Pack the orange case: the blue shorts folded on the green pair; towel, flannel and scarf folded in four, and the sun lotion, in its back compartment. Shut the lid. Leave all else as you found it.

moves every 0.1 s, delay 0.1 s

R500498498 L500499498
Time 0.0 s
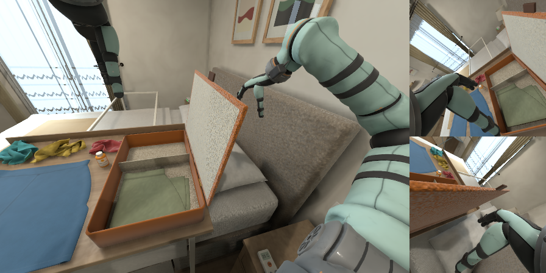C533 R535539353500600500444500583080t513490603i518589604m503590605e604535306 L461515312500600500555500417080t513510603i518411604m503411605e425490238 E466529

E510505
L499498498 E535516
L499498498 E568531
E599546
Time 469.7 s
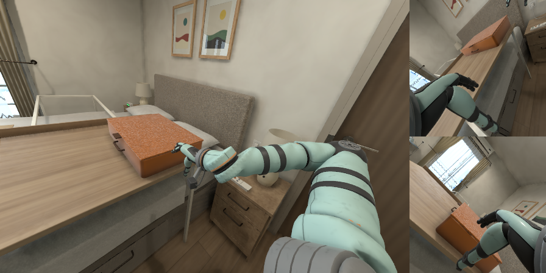C525 R487573349465585539444448564079t512493604i518585606m503585606e589536321 L402584251511599513524510403079t513507604i518415605m503415605e393540150 E454517

hold
hold
hold
hold
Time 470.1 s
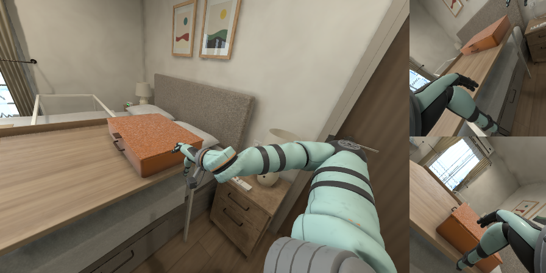C525 R487573349465585539444448564079t512493604i518585606m503585606e590536321 L402585251511599513524510403079t513507604i518415605m503415605e394540149 E454517

hold
hold
hold
hold
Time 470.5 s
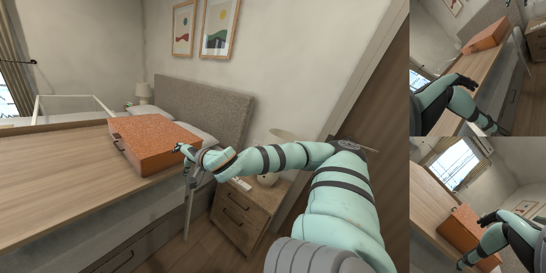C525 R487573349465585539444448564079t512493604i518585606m503585606e590536321 L402585251511599513524510403079t513507604i518415605m503415605e393540150 E454517

hold
hold
hold
hold
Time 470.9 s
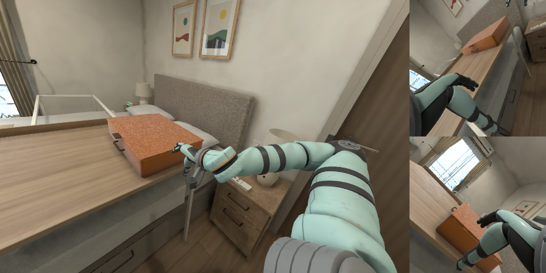C525 R487573349465585539444448564079t512493604i518585606m503585606e590536321 L402585251511599513524510403079t513507604i518415605m503415605e393540150 E454517

hold
hold
hold
hold
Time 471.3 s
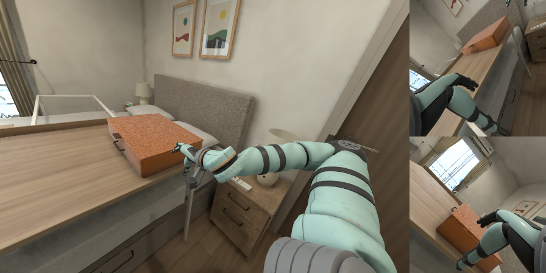C525 R487573349465585539444448564079t512493604i518585606m503585606e590536321 L402585251511599513524510403079t513507604i518415605m503415605e393540150 E454517

done
